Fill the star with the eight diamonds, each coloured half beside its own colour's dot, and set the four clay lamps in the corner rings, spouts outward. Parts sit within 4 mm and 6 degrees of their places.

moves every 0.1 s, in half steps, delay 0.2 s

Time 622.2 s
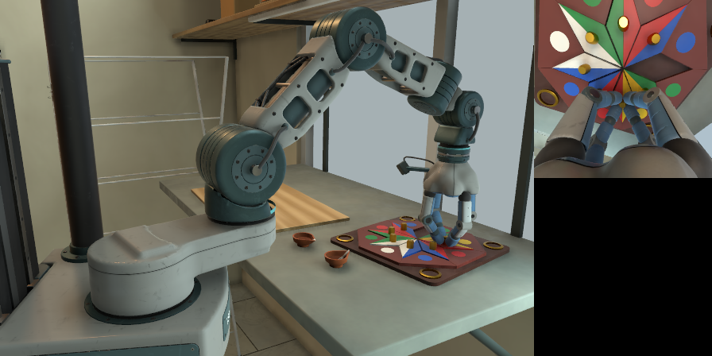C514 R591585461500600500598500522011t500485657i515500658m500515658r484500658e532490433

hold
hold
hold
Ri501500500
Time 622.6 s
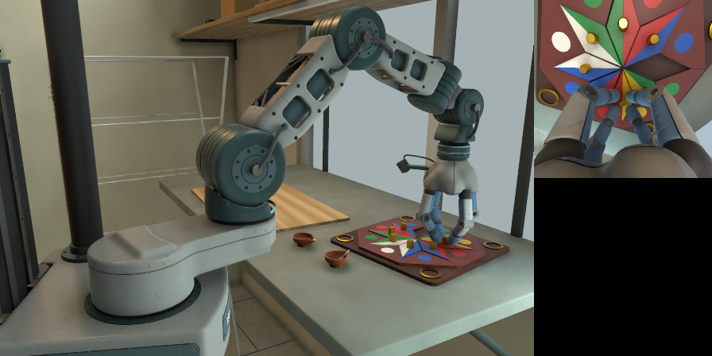C514 R591584461500600500598500522023t500479657i520500658m500521658r479500657e531490433

R499498498
R499490498
R498480501
R490470506
R478464514502504499500
R456466527500508500500
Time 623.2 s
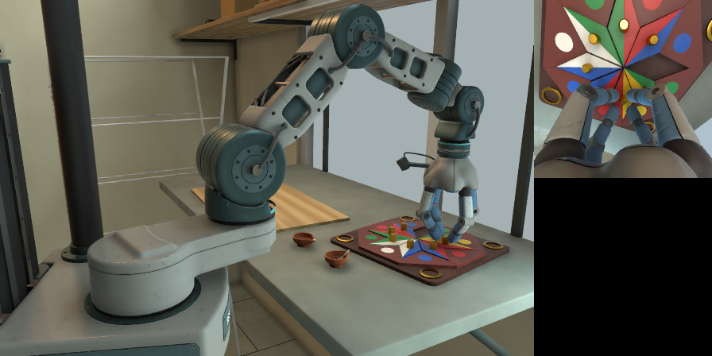C514 R591582461500600500598500522024t500478657i521500658m500521658r479500657e531489433

R434472541500512500500
R411484555500514500500e433472529
R398494563500518500500
R391500567498520501500
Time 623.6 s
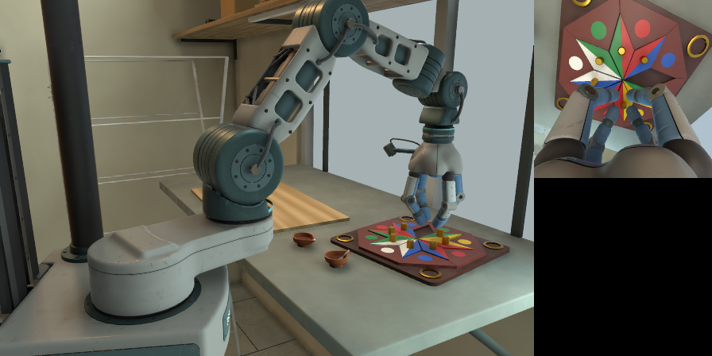C514 R582576466500600500599500517024t500478657i521500658m500522658r479500657e523484435

R390500566498520501500
R392500564500518500500
R390498566501518502500
R391500567501518502500
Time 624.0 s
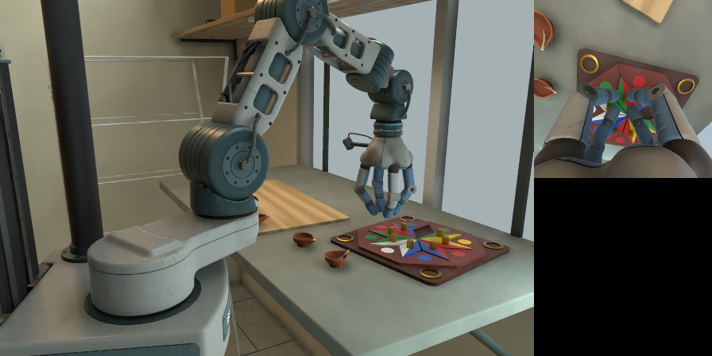C514 R560575480500600500600500503024t500478657i521500658m500522658r479500657e508479441

R393500566500520500500
R393500566500520500500
R391500567501518502500
R391500567501518502500
